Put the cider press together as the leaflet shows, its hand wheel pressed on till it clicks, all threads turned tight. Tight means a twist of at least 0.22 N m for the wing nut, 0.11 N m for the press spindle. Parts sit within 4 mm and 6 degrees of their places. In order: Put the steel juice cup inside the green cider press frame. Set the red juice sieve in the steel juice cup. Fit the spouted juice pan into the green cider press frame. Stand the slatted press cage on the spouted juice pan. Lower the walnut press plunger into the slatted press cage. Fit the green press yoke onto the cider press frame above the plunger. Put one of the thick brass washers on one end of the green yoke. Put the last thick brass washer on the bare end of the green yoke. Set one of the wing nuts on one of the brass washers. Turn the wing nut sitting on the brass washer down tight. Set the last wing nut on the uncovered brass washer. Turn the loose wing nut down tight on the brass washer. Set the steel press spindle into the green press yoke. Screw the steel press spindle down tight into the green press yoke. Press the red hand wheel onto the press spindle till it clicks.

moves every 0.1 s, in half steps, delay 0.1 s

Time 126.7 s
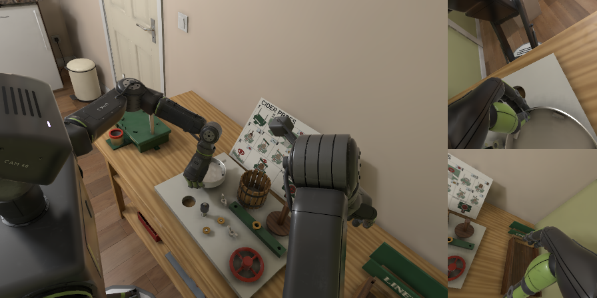C542 R554600315499600500590501543096t515488623i521606624m504606625r487607622l472604602e518589240 L493695416515596524553471580000t516458623i521445625m504446625r487450621l473448609e434624440

L454440506501458499500
L451446506501460499500
L450448507501460499500e434480510
L449454508503460500500t506459472i498526486e432482507
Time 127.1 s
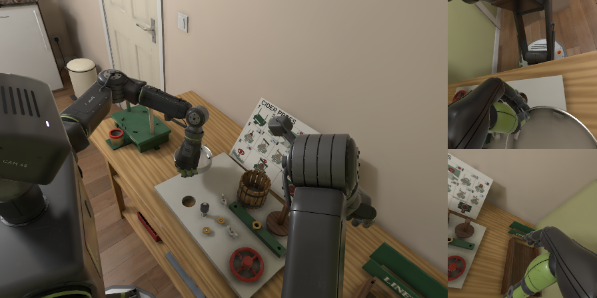C542 R554600315499600500590501543096t515488623i521606624m504606625r487607622l472604602e518589240 L483683418508596528527471592000t516458623i521445625m504446625r487450621l473448609e420620444

L447460512503458500500
L442466516503458500500
L442468522503460500500
L442474525503460500500
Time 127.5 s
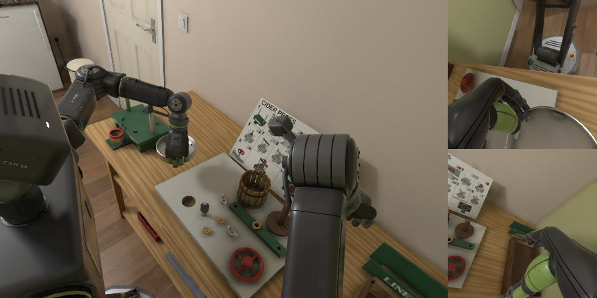C542 R554600315499600499590501543096t515488623i521606624m504606625r487607622l472604602e518589240 L471675421499596529497471596000t516458623i521445625m504446625r487450621l473448609e403618445

L440476526501460501500
L439480528501460501500
L439482530503458500500
L437484532503458500500
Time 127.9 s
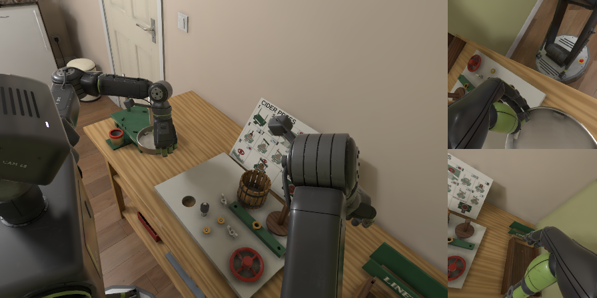C542 R554600315499600499590501543096t515488623i521606624m504606625r487607622l472604602e518589240 L458671428490596528469471590000t516458623i521445625m504446625r487450621l473448609e386621443

L436486533501460501500
L437488534503460503500
L437490537503460503500
L437490537503460503500
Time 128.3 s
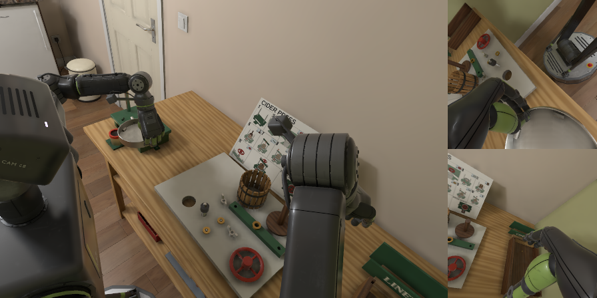C542 R554600315499600499590501543096t515488623i521606624m504606625r487607622l472604602e518590240 L444669436482595524443470576000t516458623i521445625m504446625r487450621l473448609e370626437

L437492540503458503500
L440494540501460501500e454526466
L442494540501460501500e462526469
L446494542503460503500
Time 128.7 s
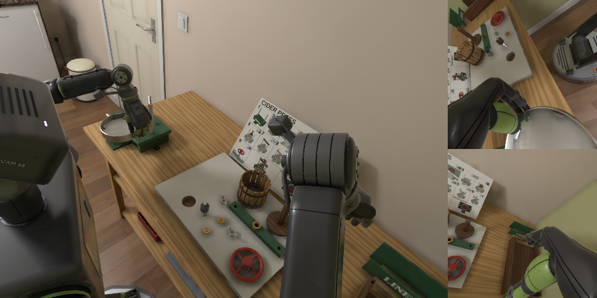C542 R554600315499600499590501543096t515488623i521606624m504606625r487607622l472604602e518589240 L430668445476596517422470556000t516458623i521445625m504446625r487450621l473448609e358632429

L451496544503458503500
L456496547503458503500
L463496549503460503500t505459473
L467498550501460504500
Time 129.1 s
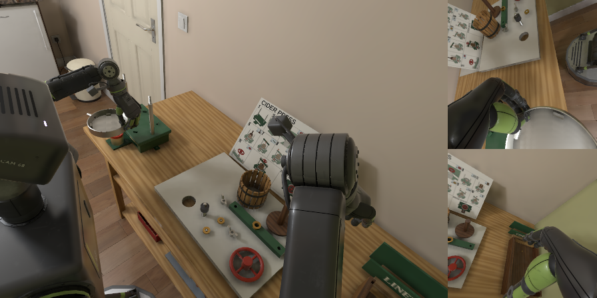C542 R554600315499600499590501543096t515488623i521606624m504606625r487607622l472604602e518589240 L421668454471595510410470532000t516458623i521445625m504446625r487450621l473448609e352635424

L474498552500460503500e499504499
L481498554501460501500e508504506
L489500557503460503500
L499502562501460504500
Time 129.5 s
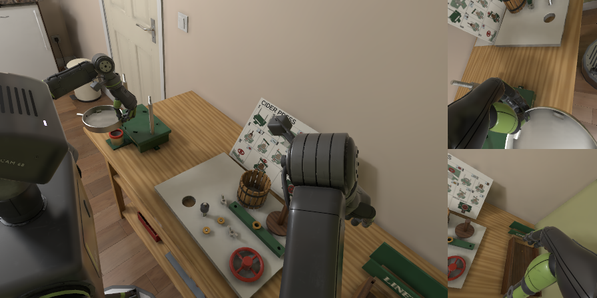C542 R554600315499600499590501543096t515488623i521606624m504606625r487607622l472604602e518589240 L415669465469595500405469504000t515458623i521445625m504446625r487450621l473448609e352635423

L508504563500460503500
L520504568501458501500
L527506570500460503500
L532510573500460503500
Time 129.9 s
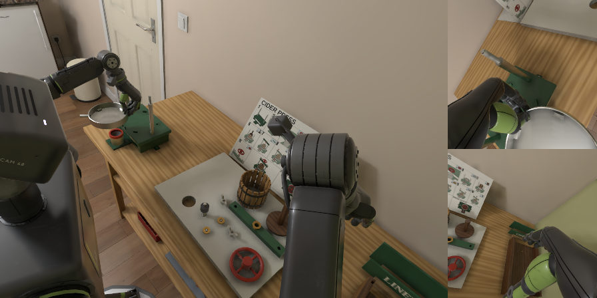C542 R554600315499600499590501543096t515488623i521606624m504606625r487607622l472604602e518589240 L416671479470595491408469475000t515458623i521445625m504446625r487450621l473448609e356632428

L535512576501460504500
L538516576501458504500
L539520577501458501500i498527485m501516491
L541526579501460501500
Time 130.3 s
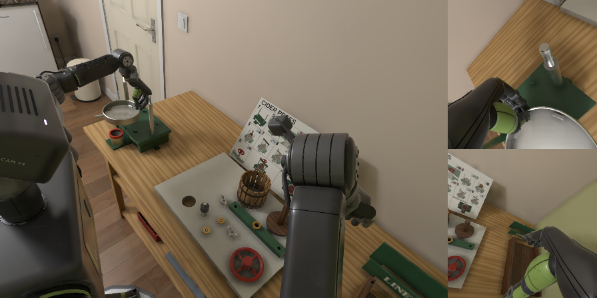C542 R554600315499600499590501543096t515488623i521606624m504606625r487607622l472604602e518589240 L424674496473594481421467449000t515458623i521446625m504445625r487450621l473448609e369626436

L542530578501462501500
L539526565501470501500
L530522546501478501500i498525486m496515491r502507497
L516514521
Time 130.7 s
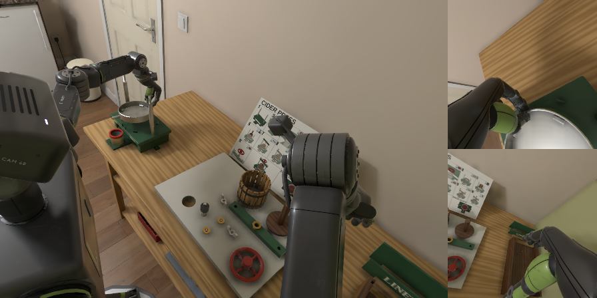C542 R554600315499600499590501543096t515488623i521606624m504606625r487607622l472604602e518589239 L433682513479595475439467428000t515458623i521447625m509445625r487449622l473448609e387623443

L504508504
L497504497499500501500
L499502496
L502500496t506458473m496516491r500505498
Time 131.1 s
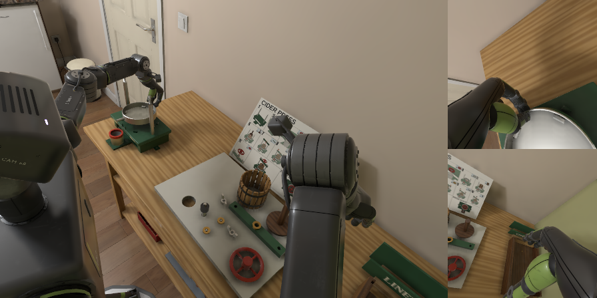C542 R554600315499600499590501543096t515488623i521606624m504606625r487607622l472604602e518589239 L434685515480595474441467426000t515459623i521447625m509445625r488451621l473448609e393623444

hold
hold
Lm502514493r501502499
Lt506458472m503512493r500499500
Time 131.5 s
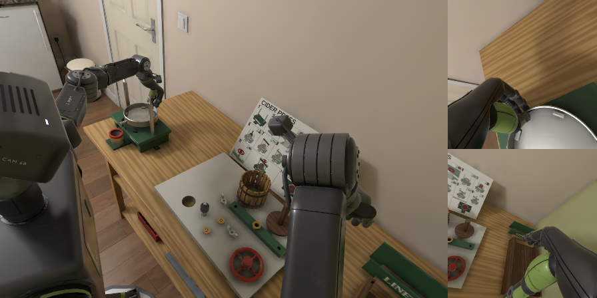C542 R554600315499600499590501543096t515488623i521606624m504606625r487607622l472604602e518589239 L435686515480594474441467426000t516459624i521446625m502447624r488454620l473448609e394624444

hold
L498492494m502513493r500502499
L499492493m496515492
hold
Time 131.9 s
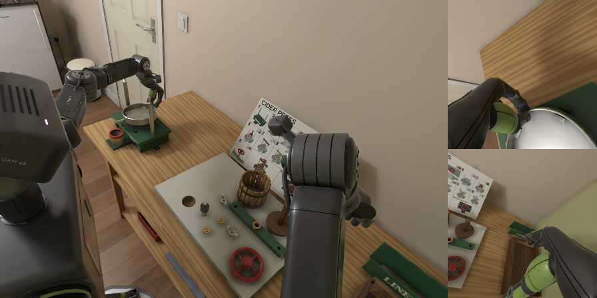C542 R554600315499600499590501543096t515488623i521606624m504606625r487607622l472604602e518589239 L434685515480595474441467426000t516459624i522447625m509446624r487452621l473448609e393624444

hold
Lm496516491r501502499
hold
L498496494
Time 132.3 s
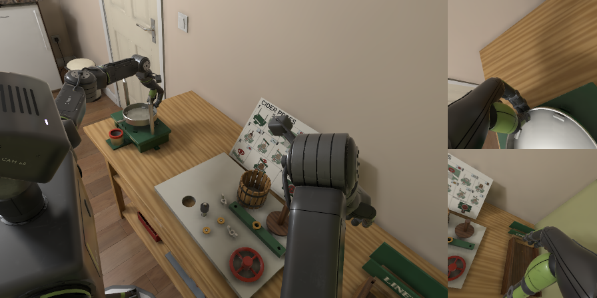C542 R554600315499600499590501543096t515488623i521606624m504606625r487607622l472604602e518589239 L434685515480595474441467426000t515459624i521447625m505446624r488453620l473448609e393623444

L498500491501500504500m501513493r501503499
L499504490502502506500
L501504489502502506500m503511494
L499504490504502504500i498526485m504511495r500501500
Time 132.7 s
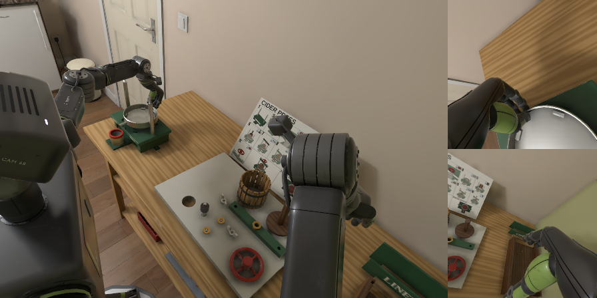C542 R554600315499600499590501543096t515488623i521606624m504606625r487607622l472604602e518589239 L434687514478595476441467426000t516459624i521446625m501448624r489454620l473448609e392624444

L499504490503502503500
L499506493m501513493r499500500
L499506496
L500506497t505458472m498515491r500498500
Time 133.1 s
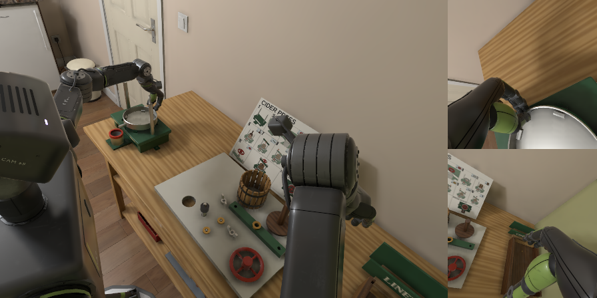C542 R554600315499600499590501543096t515488623i521606624m504606625r487607622l472604602e518589239 L434689513476595478441468426000t516459624i521447625m508446625r488454621l473448609e390624444

L500506497
L499504496i498525486r501501499
L499502496m501513493r501504498
L499502496
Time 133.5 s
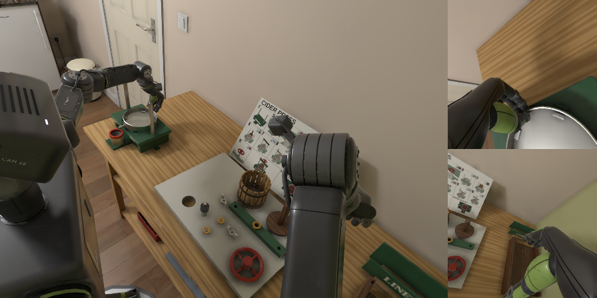C542 R554600315499600499590501543096t515488623i521606624m504606625r487607622l472604602e518589239 L434691513476595478441468426000t515459624i521446625m504447624r488452621l473448609e390625444

L499502496
L500494497m496516491
L499494496
hold
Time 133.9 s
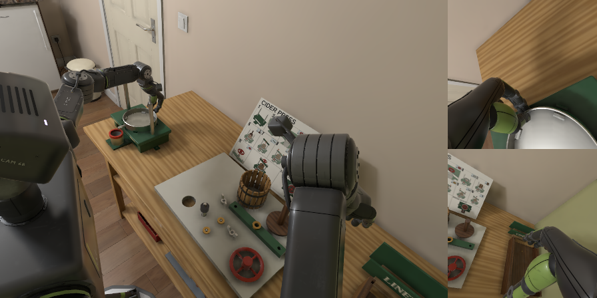C542 R554600315499600499590501543096t515488623i521606624m504606625r487607622l472604602e518589239 L434692513476595478441468426000t516459624i521447625m508446625r488453620l473448609e391625444

hold
hold
hold
L496494498
hold
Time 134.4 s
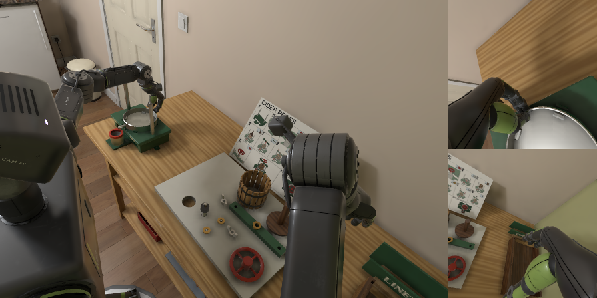C542 R554600315499600499590501543096t515488623i521606624m504606625r487607622l472604602e518589239 L434692513476595478441468426000t515459624i521447625m507446625r488453620l473448609e390625444

hold
L499496499
hold
hold
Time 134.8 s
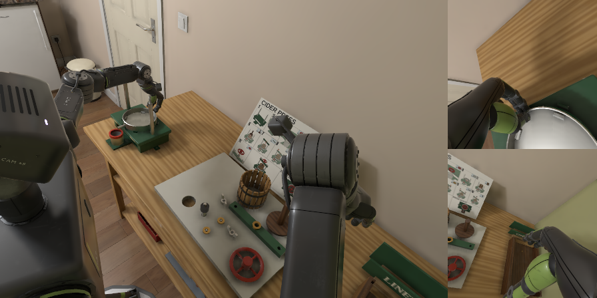C542 R554600315499600499590501543096t515488623i521606624m504606625r487607622l472604602e518589239 L434692514476595478441468426000t515459624i521447625m507446625r488453620l473448609e391625444

hold
hold
L499496496501500501500t505466482i498519491m498514493r500502499
Lt501488495i500507497m499504498r500501500
Lt499501500i499499500m499499500r500499500l500499500
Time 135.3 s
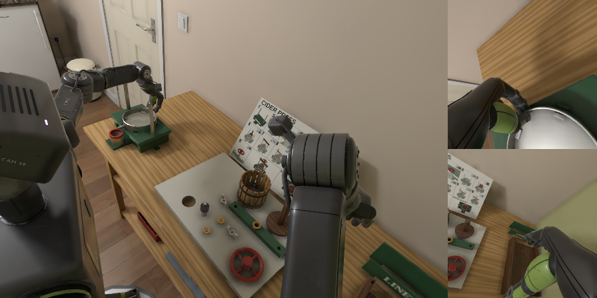C542 R554600315499600499590501543096t515488623i521606624m504606625r487607622l472604602e518589239 L434692514476595479441469426000t517460624i523447625m509446625r488453620l473448609e390625444

Lt499503500i499497500m499497500r500496500l500496500
Lt499503500i500496500m500495500r500495500l500495500
Li500497500
Lm500499500
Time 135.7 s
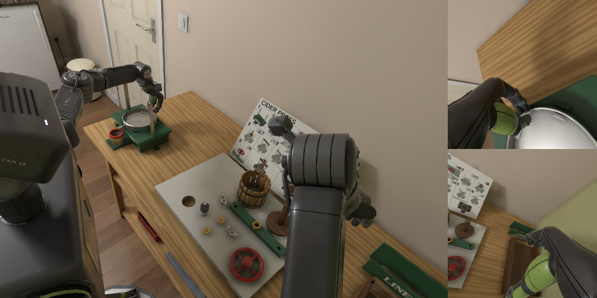C542 R554600315499600499590501543096t515488623i521606624m504606625r487607622l472604602e518589239 L434692514476595479441468426006t516463624i522443625m508442625r488449620l473444609e390625444

Lt500502500i499499500m499499500r500493501l500493500
L500496497t500502500i499498500m498499500r500492501
L500484497t500502500
L499470499m498499501r499497500
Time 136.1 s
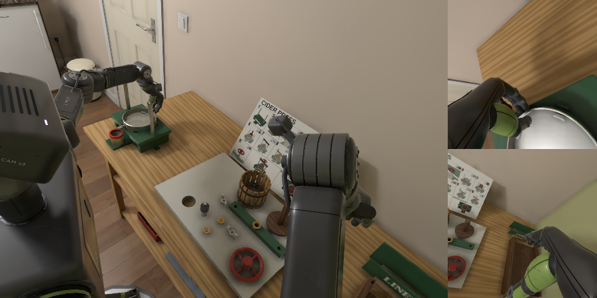C542 R554600315499600499590501543096t515488623i521606624m504606625r487607622l472604602e518589240 L434691514476595478441468426010t515465624i521441625m506441625r488442621l473438609e391625444

L497466497m498499501
L499470496t500501500
L499480496
hold
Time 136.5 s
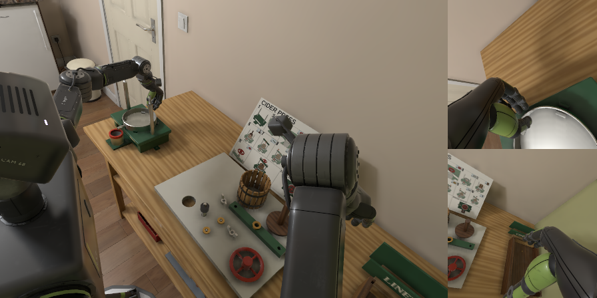C542 R554600315499600499590501543096t515488623i521606624m504606625r487607622l472604602e518589240 L434686514476595479441468426011t515466624i521440625m504440625r487440621l473437609e389624443

hold
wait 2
Lr500499500
L501498499
hold
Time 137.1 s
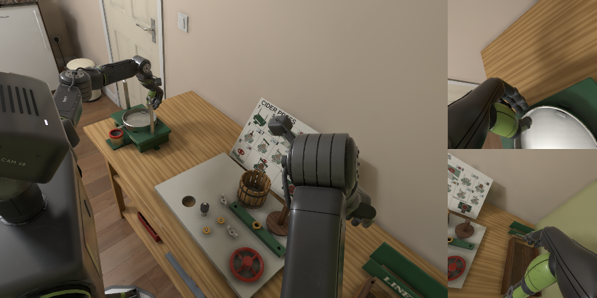C542 R554600315499600499590501543096t515488623i521606624m504606625r487607622l472604602e518589240 L434685514476595479441468426012t515467624i521440625m504440625r487440621l473437609e389624443

hold
hold
Li500499501
Lt500508502i501488502m500495501r500499501
Lt499530502i501465499m499477501r500487502l499495500
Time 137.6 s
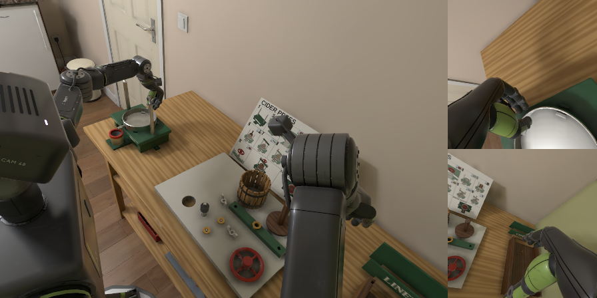C542 R554600315499600499590501543096t515488623i521606624m504606625r487607622l472604602e518589240 L434685514476595479441468426012t515467624i521440625m504440625r487439621l473437609e390624444

Lt500553493i501447490m499452495r499463500l497481500
Lt499555484i500447482m500443485r500446491l493457491
Lt498539481i499467484m501455482r501448482l495450480
Lt499519487i499484489l500463476
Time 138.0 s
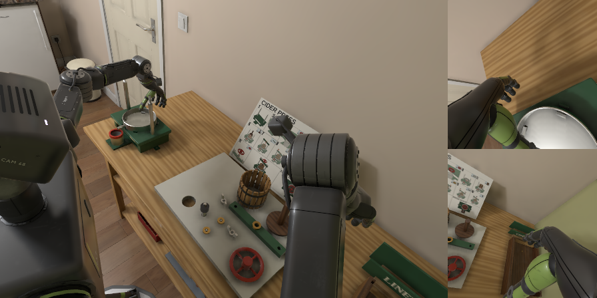C542 R554600315499600499590501543096t515488623i521606624m504606625r487607622l472604602e518589240 L434685514476595479441468426096t515517620i522386618m503393622r486402622l469414609e390624444

Lt501507493l502482484
Lm500498498r500495496l503493492
L504496496t501497503i500504504m500505504r500504504l503502502
L526492487501500499500
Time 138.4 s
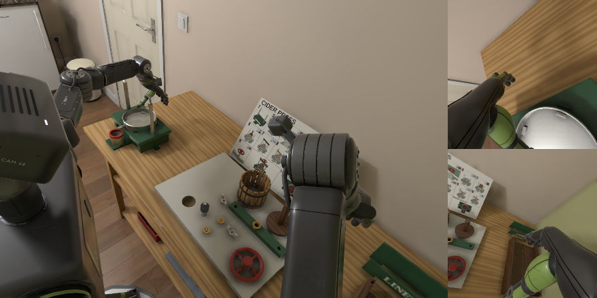C542 R554600315499600499590501543096t515488623i521606624m504606625r487607622l472604602e518589240 L434685514476595479441468426096t515536607i521371607m504370609r488371605l469378587e390624444

L554486476503502497500t500496504i500504504m500505504r500505504
L582482462504502496500t500496503i500505504m500505504r500504503
L601480451503502495500t500496503
L606480441505504493500t500497502
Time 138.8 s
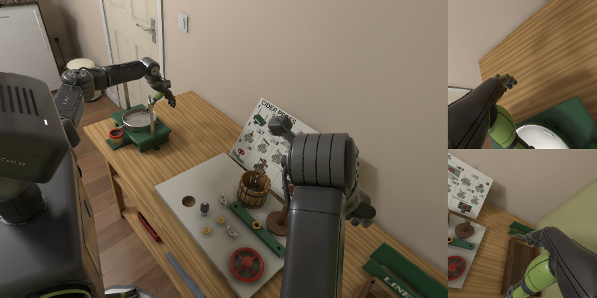C542 R554600315499600499590501543096t515488623i521606624m504606625r487607622l472604602e518589240 L445684510477595480440470426096t515531611i521376612m504376614r488376610l471382591e391623444

L602482437505504493500i500502501m500501500
L596484431506504495500t500490505i500507503m500504501e525488502
L592484423507504493500t500499501i500501501m500500501e527484503
L590484418505502493500t500493504i500504502m500503501
